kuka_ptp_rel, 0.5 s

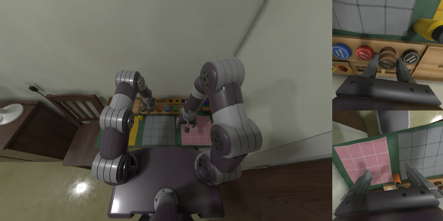R joints -13 19 29 122 -1 9 14, 326 -128 152, 0 0 -100, 0 100 0, 94. L joints -8 58 9 89 -5 12 7, 538 129 64, 20 -1 -98, 10 100 1, 49. Torso joints 784. Base. Head 0 58. Camera 12 -1 845, 53 0 -85, 0 -100 0

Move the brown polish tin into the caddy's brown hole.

R: PTP_REL {A1 0.04, A2 -0.02, A3 0.00, A4 0.02, A5 0.06, A6 -0.01, A7 -0.10}
L: PTP_REL {A1 -0.16, A2 0.91, A3 0.19, A4 -0.66, A5 -0.35, A6 -0.43, A7 0.50}
L: GRIP(44.7)
